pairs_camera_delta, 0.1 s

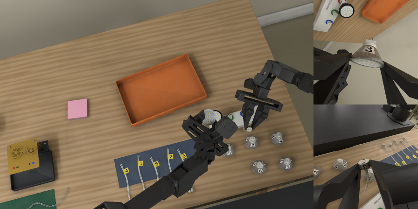R 294 71 1343, -30 92 26, -94 -25 -22, 16. L 158 38 1277, 21 -59 78, -75 -61 -25, 48. Camera 1427, -13 -43 -90

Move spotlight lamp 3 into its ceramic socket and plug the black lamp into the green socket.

R: position x=+13 y=-31 z=-2 rotation rx=-7.6 ry=-2.3 rz=+9.9 grip=-10 | L: position x=+42 y=-6 z=-11 rotation rx=+1.5 ry=+2.3 rz=+1.1 grip=-10
